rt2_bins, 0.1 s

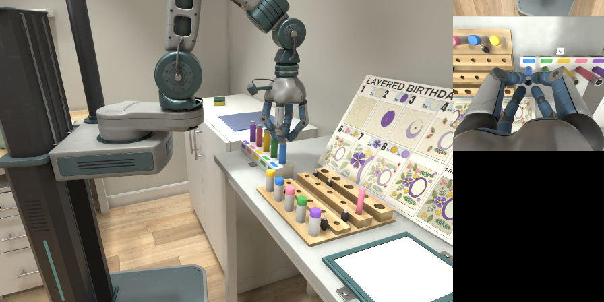R 492 -49 128, 0 0 -100, 52 86 0, 21, tips 0 -20 157, 20 0 157, 0 20 157, -20 0 157. Base. Camera 255 -813 406, 9 92 -38, 99 -11 -3

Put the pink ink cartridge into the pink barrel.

0 131 121 132 128 128 128 214 128 127 128 129 128 128 128 129 128 127 128 128 128 128 128
